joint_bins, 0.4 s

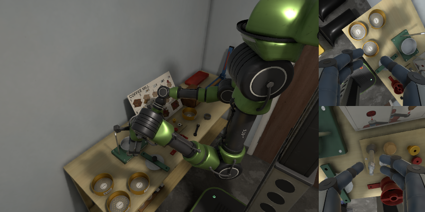R joints -23 24 60 38 -67 108, 569 57 906, 0 0 -100, -9 -100 0, 28, tips 0 -23 145, 12 22 146, -12 22 146. L joints 42 -5 138 45 -104 115, 401 397 1156, 26 15 -95, 75 -65 10, 30, tips 0 24 146, 12 -23 147, -12 -23 147. Torso joints 791. Base. Camera -14 707 1765, 51 -59 -62, -76 -65 -1

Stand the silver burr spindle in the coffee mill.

128 128 128 128 128 128 41 128 131 128 128 124 128 128 124 128 128 128 128 128 128 128 61 128 128 128 128 128 128 128 128 128 128 128 128 128
